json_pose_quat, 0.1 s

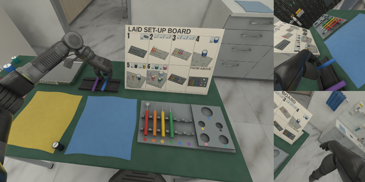R 410 -456 265, 0 0 -100, 100 0 0, 96, tips 15 -12 123, 21 106 124, 4 106 125, -13 107 122, -28 104 102. L 510 204 55, 1 0 -100, 1 100 0, 0, tips 15 -35 124, 17 -56 126, 7 -45 63, -10 -43 56, -22 -42 51. Base. Head 6 49. Camera 92 7 517, 62 7 -78, 10 -100 -1
{"right": {"position": [0.410, -0.456, 0.265], "rotation": [0.000, 0.707, 0.707, 0.001], "gripper": 0.096, "thumb": [0.015, -0.012, 0.123], "index": [0.021, 0.106, 0.124], "middle": [0.004, 0.106, 0.125], "ring": [-0.013, 0.107, 0.122], "little": [-0.028, 0.104, 0.102]}, "left": {"position": [0.510, 0.204, 0.055], "rotation": [0.004, 0.007, 1.000, 0.001], "gripper": 0.000, "thumb": [0.015, -0.035, 0.124], "index": [0.017, -0.056, 0.126], "middle": [0.007, -0.045, 0.063], "ring": [-0.010, -0.043, 0.056], "little": [-0.022, -0.042, 0.051]}, "base": [0.000, 0.000, 0.000], "head": [0.098, 0.850]}

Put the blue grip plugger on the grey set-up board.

{"left": {"position": [0.509, 0.203, 0.056], "rotation": [0.003, 0.007, 1.000, 0.001], "thumb": [0.016, -0.047, 0.120], "index": [0.018, -0.044, 0.122], "middle": [0.007, -0.045, 0.062], "ring": [-0.010, -0.044, 0.055], "little": [-0.021, -0.042, 0.051]}, "head": [0.101, 0.849]}
